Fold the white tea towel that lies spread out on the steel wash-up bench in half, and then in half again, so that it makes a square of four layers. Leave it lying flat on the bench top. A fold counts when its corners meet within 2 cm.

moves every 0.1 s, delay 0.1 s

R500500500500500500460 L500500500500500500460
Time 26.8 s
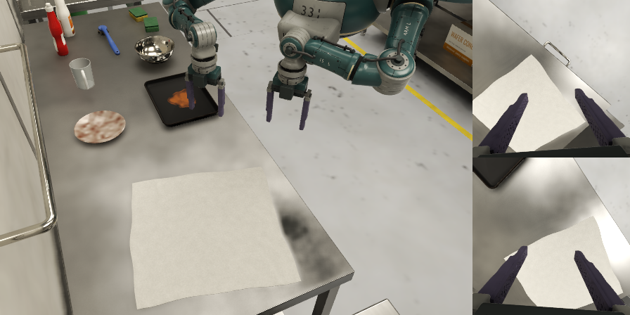C545 R482689486500600500594500465080e462633538 L536682464500600500593500464080e588627443

R495499497499502501460 L497503499501504501460
R487497493498505503460 L492507498502509503460
R477494487496509505500 L486511497503516506500
R468494483495512507460 L482514498503522508500
R464495481494513508465 L482514500503527509460
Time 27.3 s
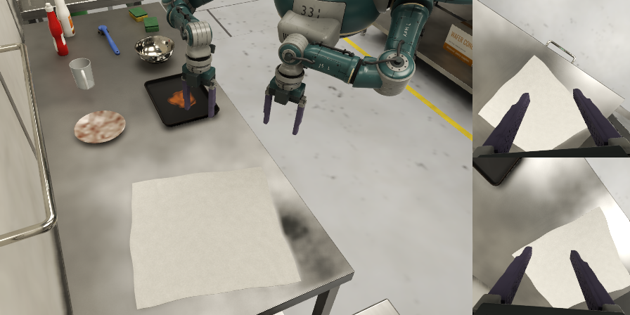C545 R473687482493600496589504454056e462632537 L531686463494600505584508446065e588628444

R463497481494514509500 L483513503503529510465
R464499482494515508500 L485510505501530510500
R465501483494514507500 L486508507500530511500
R466503485493514507500 L487507509499530511500
R467504485493514507500 L489507510498530511500
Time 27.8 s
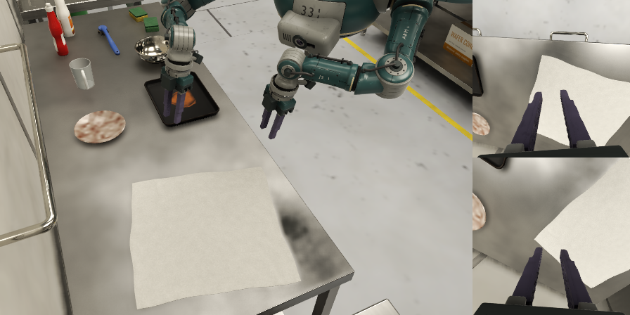C545 R455687473479597489574509433030e462633534 L524691466481597514543521412030e589631445

R467506486493514507500 L490507513497530511500
R468509487493513506500 L491508515496530511500
R470511489493512506500 L493507516496530511500
R471510489493512506500 L495505517496530511500
R472507490493512506500 L498503518495530512500e504499498
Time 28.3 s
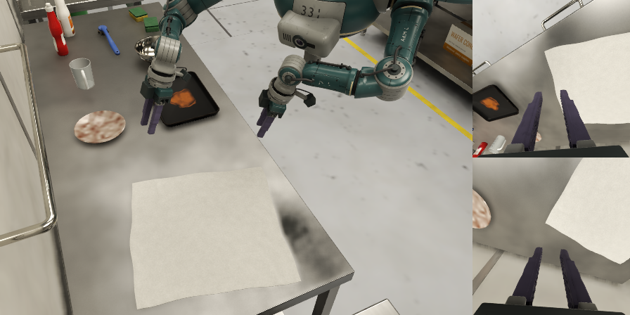C545 R439691467465593485555507417030e464636531 L520694473472594521489518402030e590633446

R472504490492512506500 L499500519494529512500e506498497
R475502491493511506500 L500497517494526511500
R479500493494509505500 L500496514495523510500
R484500494495507504500 L501496511496519508500
R487500496496505503500 L501496509497515507500
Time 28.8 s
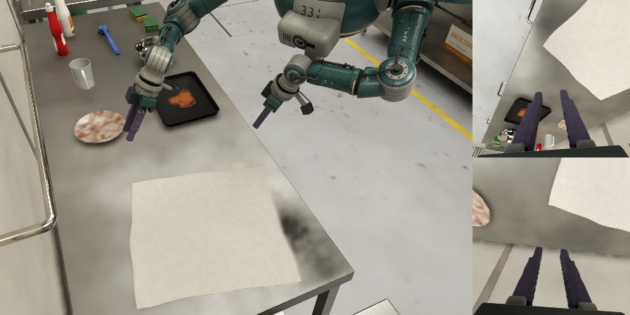C545 R427693463454587482539502408030e465638528 L520693482465590527446503416030e592633445

R492500497497503502500 L501497506498509504500
L500498503500504502500
hold
hold
hold
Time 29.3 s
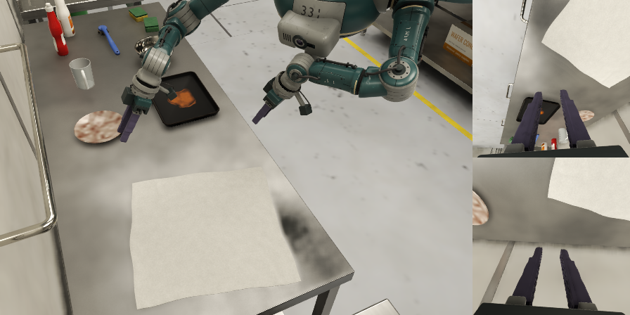C545 R425693462452586481536500407030e465639528 L520692483463588529438500421030e593632444

R500502501 L501502500
R500506500e500506500 L501507500e499505500
R500512500e500512500 L500513500e499512500
R501518500e500518500 L500517500e499518500
R500523500e500521500 L500522500e499522501
R500528500e501524499 L500528500e500525502
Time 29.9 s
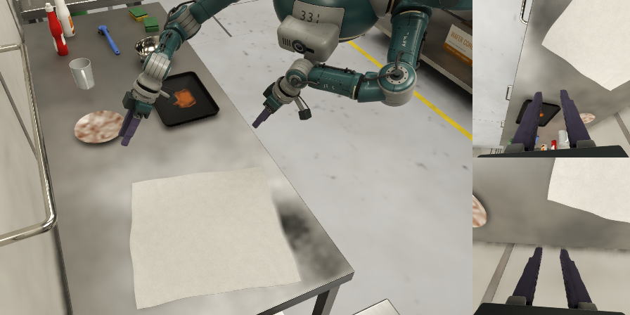C545 R425698462452586481537500407030e466645528 L520698483463589529438500421030e593639444

R500525500e501523499 L500526500e499524501
R500523500e500523500 L500523500e499522500
R500521500e500522500 L500521500e499522500
R500521500e500521500 L500521500e499522500
R500522500e500521500 L500521500e499522500
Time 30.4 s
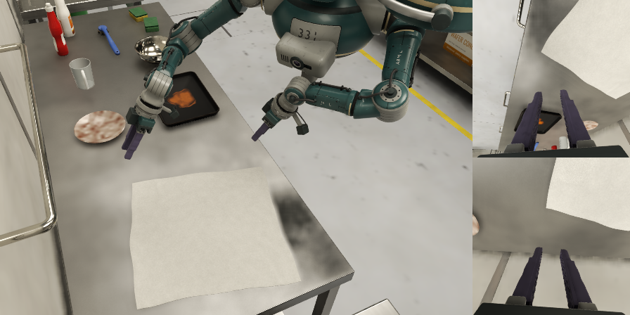C545 R425711462452586481536500407030e466657528 L520711483463589529438500421030e593651445

R500522500e500522500 L500522499e499522500
R500521500e500522500 L500521500e499522500
R500520500e500522500 L500520500e499521500
R500522500e500522500 L500522500e499522500
R500522500e500522500 L500522500e499522500
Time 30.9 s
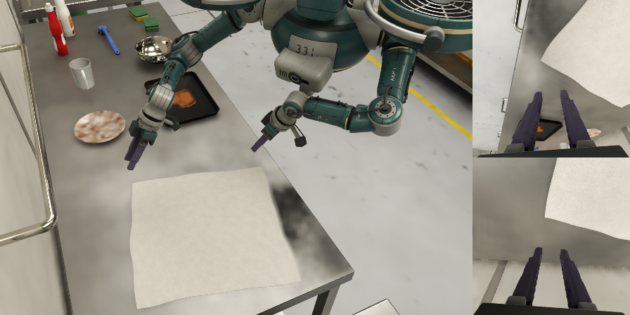C545 R425722462452586481537500407030e466669528 L520722483463589529439500421030e593662445

R500521500e500522500 L500521500e499522500
R500521500e500522500 L500521500e499522500
R500523500e500522500 L500523500e500523500
R500521500e500521500 L500521500e499522500
R500516500e499520500 L500516500e499519499
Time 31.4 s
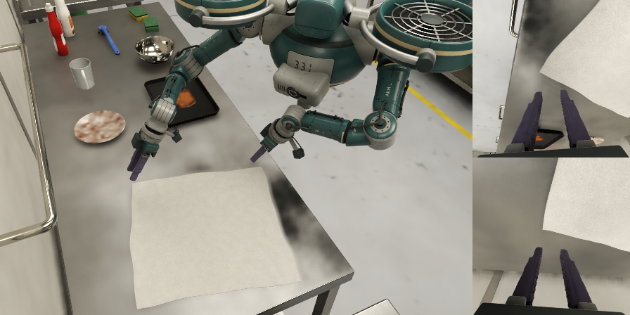C545 R425734462452586481537500407030e466680528 L520734483463588529439500421030e593674445

R500510500e498514500 L500510500e499513498
Le499506499
hold
hold
hold
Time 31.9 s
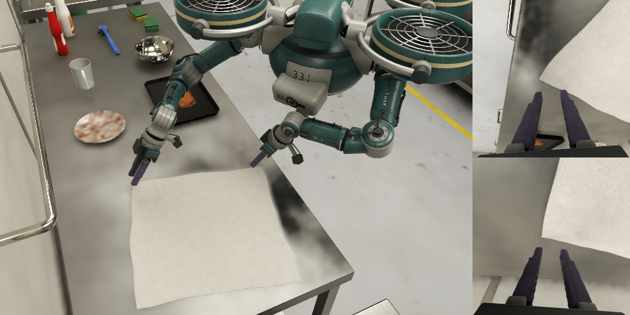C545 R425737462452586481536500407030e465683528 L520737483463588529439500421030e593677444

hold
hold
R501508500 L500507500
R502517500500501500500 L500517500499500500500
R502521500 L500521500
R501517500 L500517500
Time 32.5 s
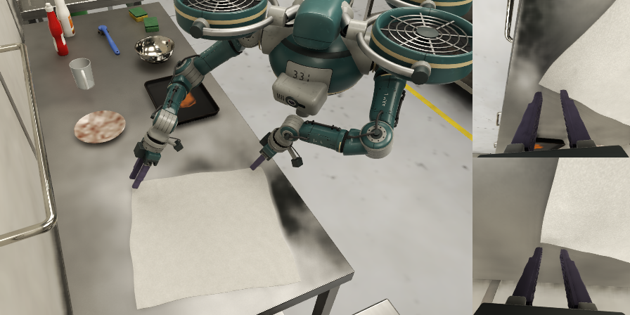C545 R425742462452586482536500407030e467685527 L520742483463589528439500421030e592679446

R500511500 L499511501
R499506500 L499506501
L499503501500500499500
R499502499 L500502500
L500503501
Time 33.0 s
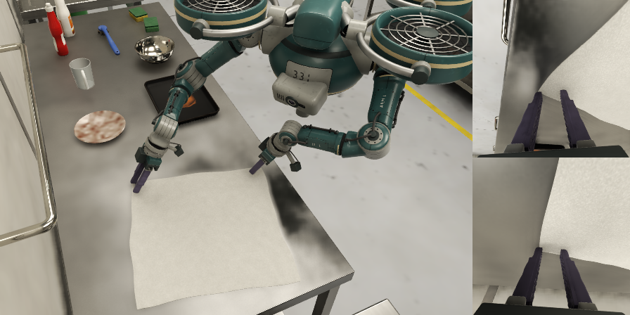C545 R425745462452586482536500407030e468686526 L519745483464589528438500421030e592681447

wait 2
R501503501
hold
R501503501500500500490 L501502500500500500490
R501503500500500500490 L501503499500500500490
R501503499500500500490 L500503498500500500490
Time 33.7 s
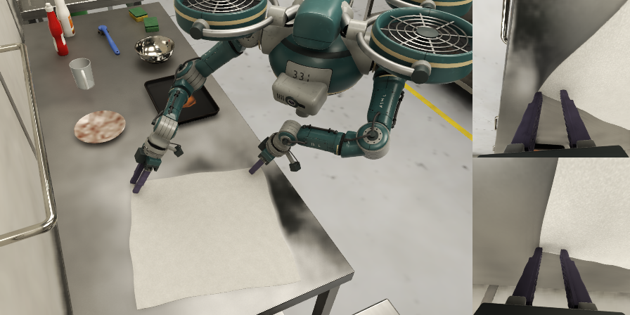C545 R425745462451585482536500407030e468687526 L519745484464589528438500421030e592681447

R502503497 L499503497
R503503496500500499490 L498503496
R504503496500500499490 L499503496500500499490
R503503496500500499492 L499503496500500499490
R503503496500500499495 L499503496499500499490
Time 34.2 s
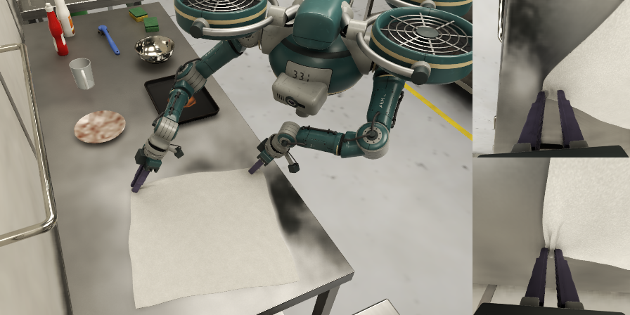C545 R425745460451585482536500407008e468687524 L518745482464589529438500421020e591680447

R503503496 L499503496
hold
L501503498500499500494
L501503499500499500495
hold
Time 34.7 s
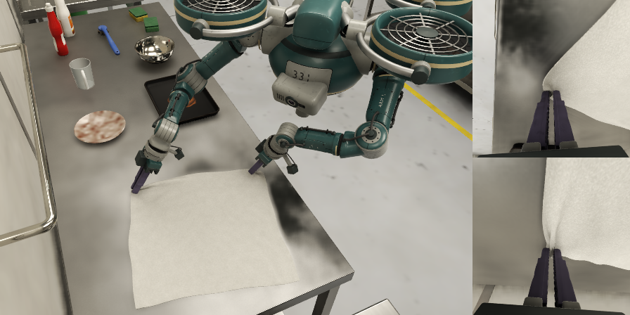C545 R425745459452586481535500406007e469687523 L517745481463589528439500421003e591680447

hold
R502494497500498499500 L501493503503499499500
R503483493499496498500 L499482505507497498500
R501468488498495498500 L495467508512494497500
R500459485498494497500 L492459509514493497500
R500453483497493496500 L490453511516492497500
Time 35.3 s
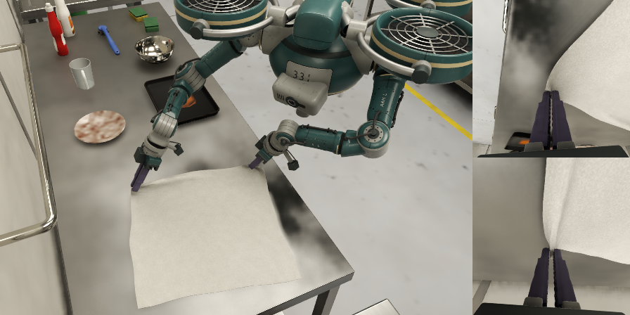C545 R426737456455586478540497409007e466684523 L516736483464586536444511418003e590677445

R500451483496492496500 L489451511518492498500
R499452483495492498500 L487452511519493499500
R499454483493492499500 L486453511519494500500
R499455483491492499500 L485455510519494501500
R498455484490491499500 L484455510518494501500e494494500
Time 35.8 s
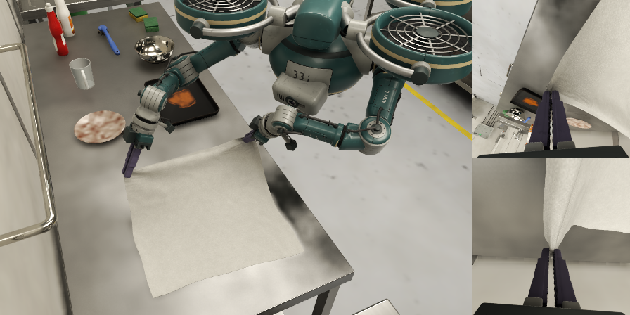C545 R426712447463585464552487416007e462676520 L510712489461572557455538419003e588673444

R499455483490491500500 L484455510515496504500e493493500
R499455483489492500500 L483455509512498507500e494494500
R500456484488492500500 L484455509506500513500
R500455485487492500500 L484455510501502517500
R501455486486493500500 L484455510497502519500
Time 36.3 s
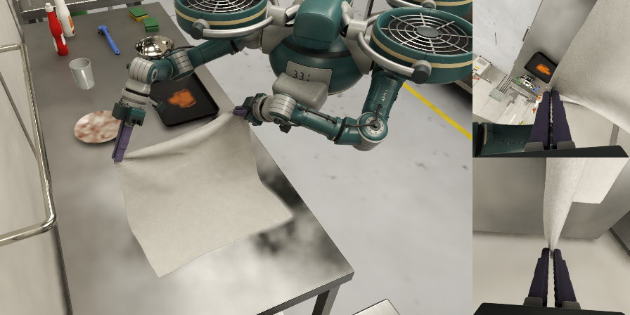C545 R425689439470576443564472429007e459670519 L502689494450554568452548427003e584670444

R502455485485493500500 L483455509497502520500
R502454486484493499500 L482453508500500519500
R501452487484494498500 L481452507504498518500
R501449488483495498500 L479449508507496517500
R502449488482495498500 L479449508508495516500
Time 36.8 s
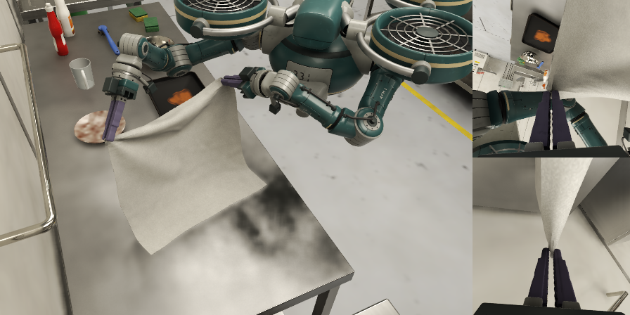C545 R426665432478558422571454446007e459665516 L493664498435535568439530427003e579667446

R503456488481495498500 L482456506509495516500e492500505
R505467486482494498500 L488467503509495515500
R515490481491492499500 L503489494507495507500
R525509475500490502500 L519509484506495498500
R533521473505490503500 L530522476504496493500
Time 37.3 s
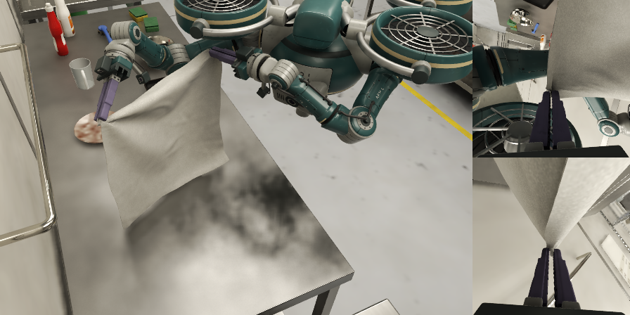C545 R430650424490538408575442468007e460665511 L488649499425512565440528425003e582670446

R535528474506491503500 L535528474504498492500
R536531476506491503500 L536531473503498492500
R535533476506492503500 L535533473501497492500
R533537476506493502500 L533537475500496490500
R531540477506494501500 L531540477499495489500
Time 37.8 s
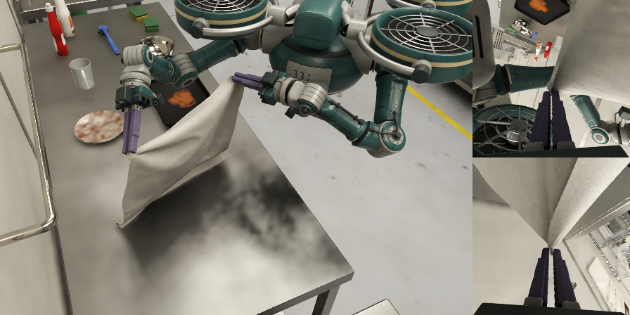C545 R448664410502547412582449474007e465670504 L505664485423519560450539423003e603678443

R530542478506494501500 L530543478498494489500
R529542479506494501500 L529543478497493490500
R529542479505495501500 L528542478496493489500
R529541478503496501500 L528541478494494489500
R528538479501498502500 L528539479493495489500
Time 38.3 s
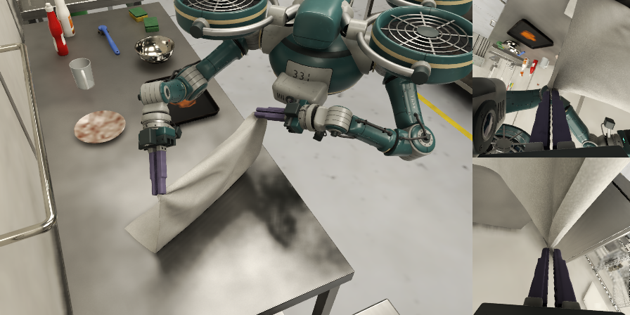C545 R463686399510556417585453478007e473675496 L520685473421536550467543416003e622680446

R526536481501498502500 L527537480492495490500
R523531484 L523532483493495491500
R518525486501499501500 L518526486494496492500e516493503
R514520490501499501500 L513519489496497494500
R510514492 L510514491497498496500
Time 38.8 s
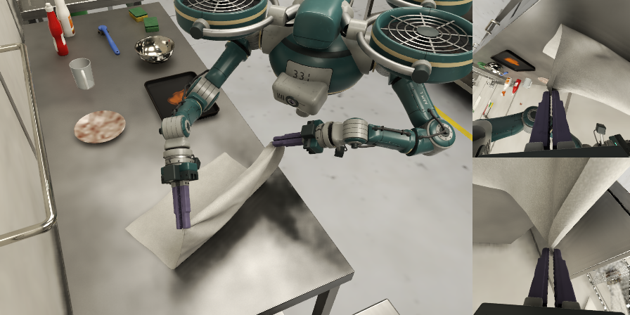C545 R475702389511557419587455480007e481679491 L532701464424554538481537409003e632678448

R505507496 L506508496
L502503499499500499500
R500500500
R500500500 L500500500500500499500
L500500500
